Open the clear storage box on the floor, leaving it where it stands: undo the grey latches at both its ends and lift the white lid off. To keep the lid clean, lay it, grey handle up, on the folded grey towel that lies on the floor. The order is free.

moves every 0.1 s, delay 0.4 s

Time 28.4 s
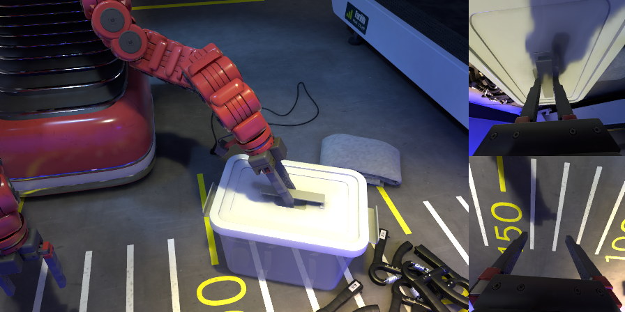C542 R405671351500600500598500518080e377598391 L528657396548587490521500598024e479612448

hold
hold
hold
hold
hold
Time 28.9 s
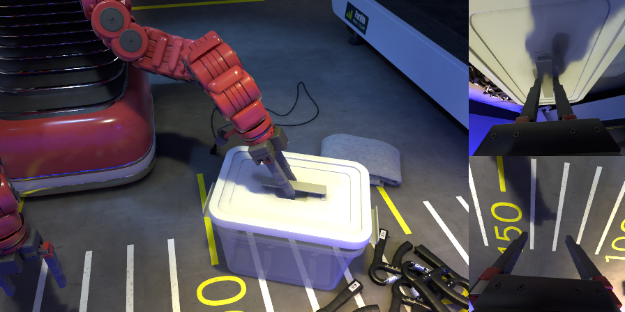C542 R405671351500600500598500518080e377598391 L527652396549587490521500598024e481607448

L499499499
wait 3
L506497507
L512497516
L521497527
L527498535
L535498545e515504536
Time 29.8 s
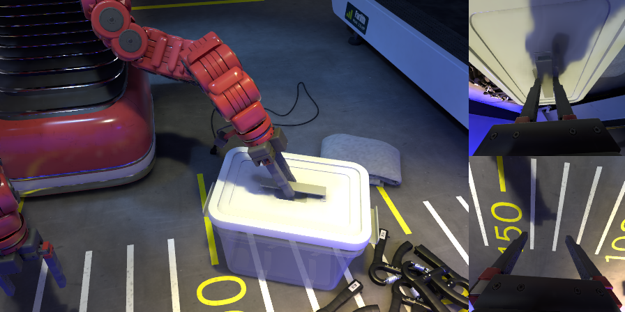C542 R405671351500600500598500518080e377598391 L527652396549587490521500598024e481607448

L542498552
L545497556
L546497558e515502540
L546497559
L546497558
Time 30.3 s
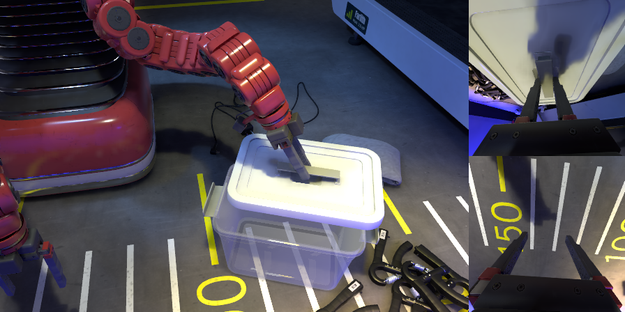C542 R405671351500600500598500518080e377598391 L539652410548587490521500598024e486607458

L546498557
Re500500498 L545502557e513503525
L543513555
L541526552
L537537547
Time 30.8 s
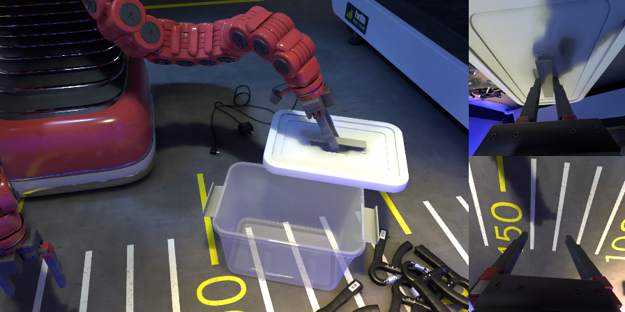C542 R405671351500600500598500518080e377598391 L559652436548587489522500598024e493607475

L535543544
L534546543
L531549541
L525546533e520506492
L517542524
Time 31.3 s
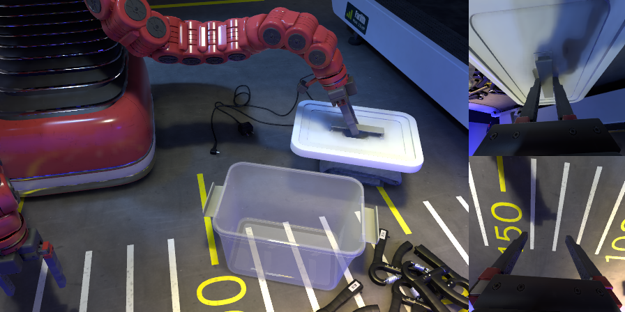C542 R405671351500600500598500518080e377598391 L578662459548587489522501598024e499610483

L510533513
L505526505
L501519501
L500512499
L499505498
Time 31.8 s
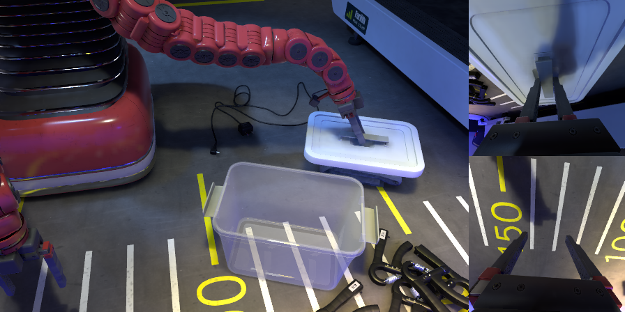C542 R405671351500600500598500518080e377598391 L590683475548587489521500598024e507613481

hold
L499500500
hold
hold
hold
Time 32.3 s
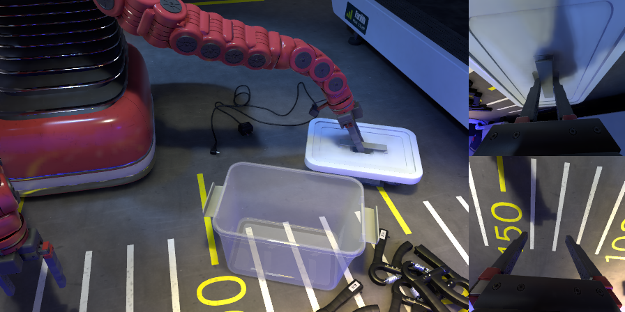C542 R405671351500600500598500518080e377598391 L590691475549587490521500598024e511614479

L500499500500500500510
L500499500500500500509
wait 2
L500497500
L500490501
L500480501
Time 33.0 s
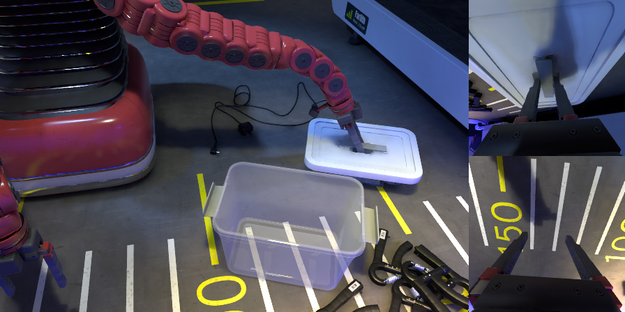C542 R405671351500600500598500518080e377598391 L590691475549587490521500598033e511613479

L500466501
L500455499499501500540
L500447499500500500540
L500446499500500500540
L500452499500500500538
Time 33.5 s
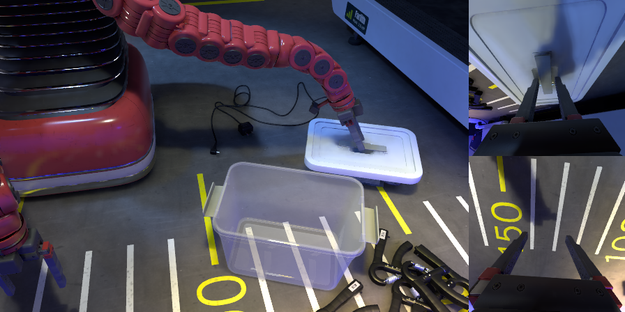C542 R405671351500600500598500518080e377598391 L590689476549587490521500598033e510613480

L500462500
L501476500
hold
hold
hold
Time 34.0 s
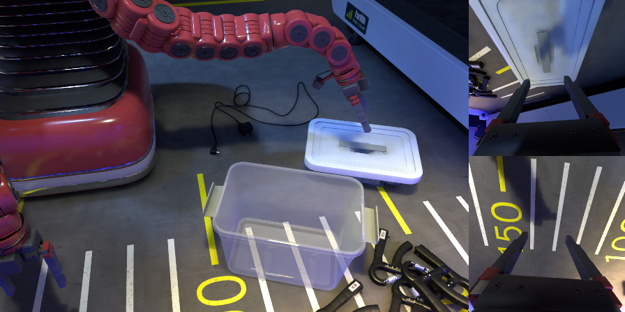C542 R405671351500600500598500518080e377598391 L590666476549587490521499598078e507607483

L500498500
hold
hold
L500498500
hold
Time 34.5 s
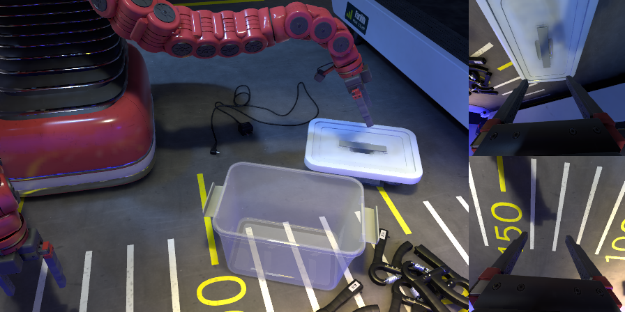C542 R405671351500600500598500518080e377598391 L591663475549587490521500598080e508605483

hold
hold
hold
hold
hold
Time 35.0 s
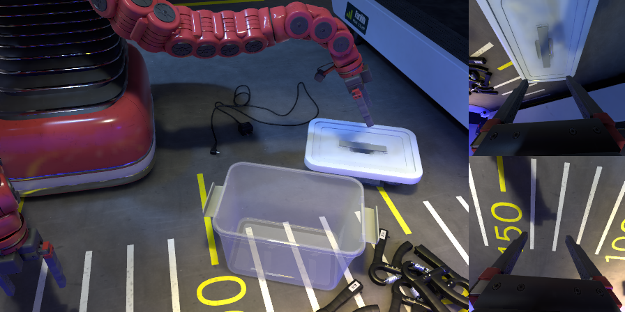C542 R405671351500600500598500518080e377598391 L591662475549587490521500598080e508605483

done
